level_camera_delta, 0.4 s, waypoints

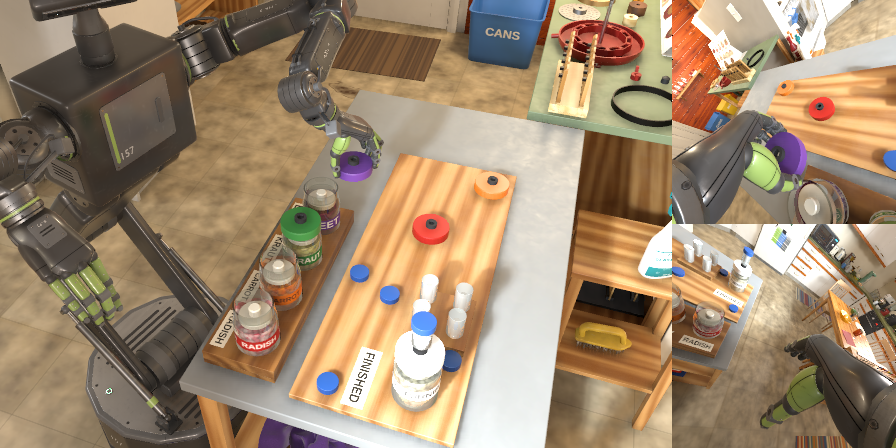R -366 710 632, 0 100 0, 83 0 -56, 96, tips 15 -12 123, 21 106 124, 4 106 125, -13 107 122, -28 104 102. L 36 817 1061, 1 100 0, -90 1 -43, 70, tips 15 -7 125, 21 -90 127, 4 -94 125, -13 -90 121, -27 -90 108. Base. Camera 991, 0 68 74, 100 0 0

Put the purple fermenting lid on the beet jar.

R499500499500500500500 L442490482501465501485t499477497i499508500m501512499r501504500l500501500 B500500500
